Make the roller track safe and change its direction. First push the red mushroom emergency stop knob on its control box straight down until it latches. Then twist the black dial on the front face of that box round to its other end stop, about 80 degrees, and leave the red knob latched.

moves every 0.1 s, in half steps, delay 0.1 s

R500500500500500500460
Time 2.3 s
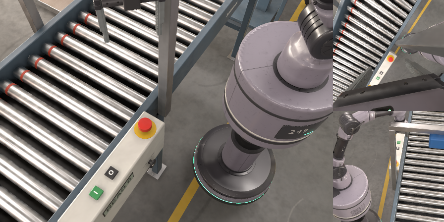C560 R483632374500600500598500521110e563556381

R501508497500498500460
R502522495500496500460
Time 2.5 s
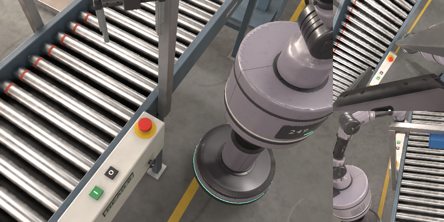C560 R483632374500600500598500522110e563556381

R502544490503490501500
R504570485503484501460
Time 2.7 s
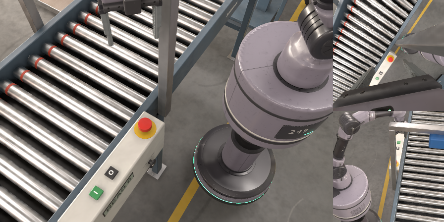C560 R484635373500600500597500524085e562556380

R505586481503478501460
R506594478503474503460
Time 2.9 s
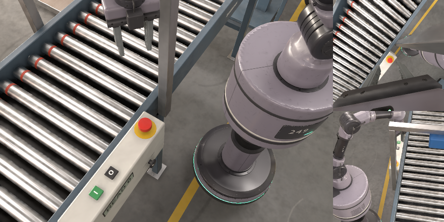C560 R484644371500600502595500531045e562556380

R507598475503470503466
R507598475505468502500
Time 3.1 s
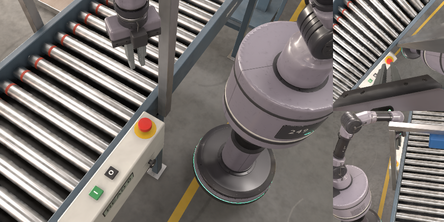C560 R485655369499600503591499541005e560557378

R506598473505466502500
R506598473503466503500
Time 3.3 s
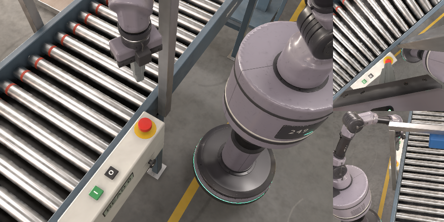C560 R486666366499600505585498552000e556560376

R508598473503468503500
R508596473504468505500
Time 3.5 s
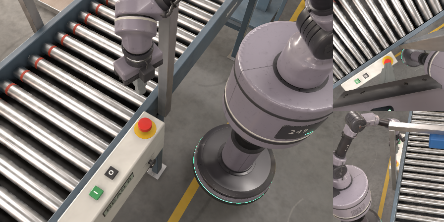C560 R486677363498600507578498562000e553562373

R505596476502470506500
R504594479502474504500
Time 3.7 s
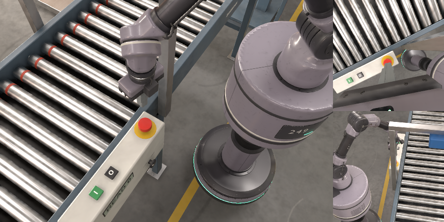C560 R487688360496600508570497571000e549566371

R503584486501482502500
R502568490501492502500
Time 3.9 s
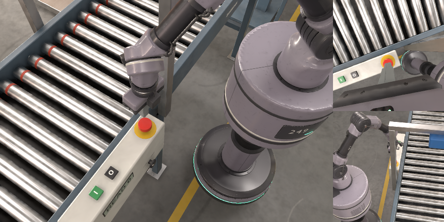C560 R488698358495600509564496577000e544570368

R500548496
R500534500
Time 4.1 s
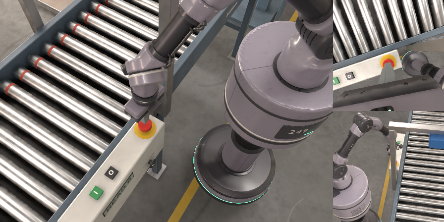C560 R488705357495599509562496578000e540574366

R500528500
R500524500
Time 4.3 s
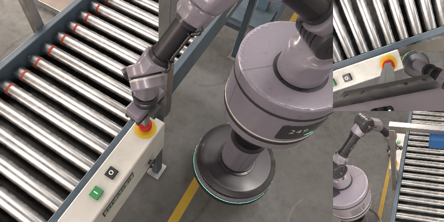C560 R488708357495599509562496578000e538577365

R500520500
R500520500
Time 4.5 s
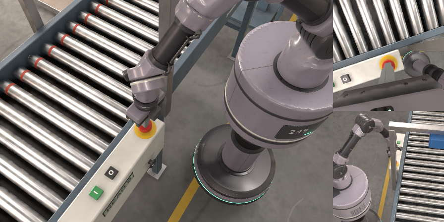C560 R488710357494599509562497578000e537578365

R500518500
hold
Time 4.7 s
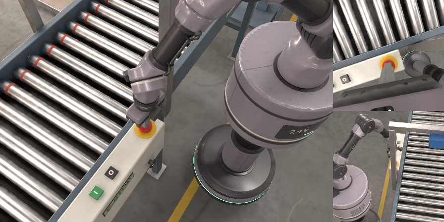C560 R488711357494599508562497578000e537579365

hold
R500500500
R504482498503500501540
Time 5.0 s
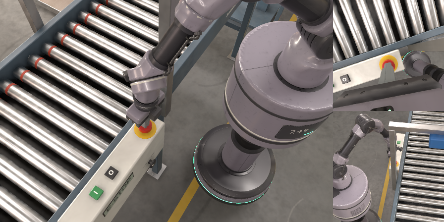C560 R488711357494599508562497578000e537579365

R513462490509498511540
R525456483516496522540
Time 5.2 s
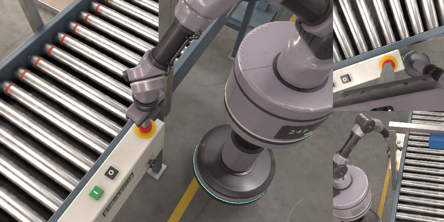C560 R488709357494599509562497578000e538577365

R530472474523496527540
R529494472523496529540
